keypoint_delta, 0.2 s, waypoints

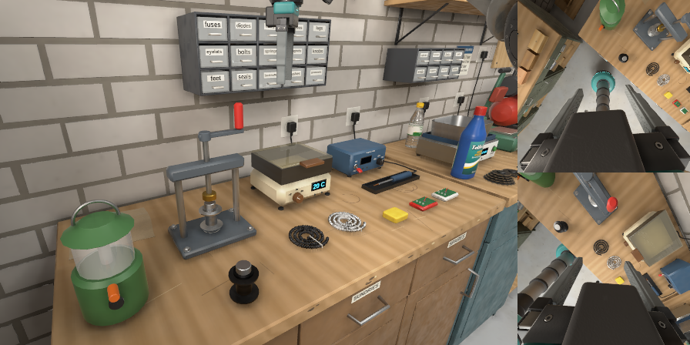R 57 58 681, -1 100 0, 24 0 97, 80. L -57 -63 320, 0 100 0, 24 0 97, 80. Camera 461, 0 39 92, 100 0 0

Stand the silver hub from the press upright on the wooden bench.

R505526488483499505482499505 L500500500
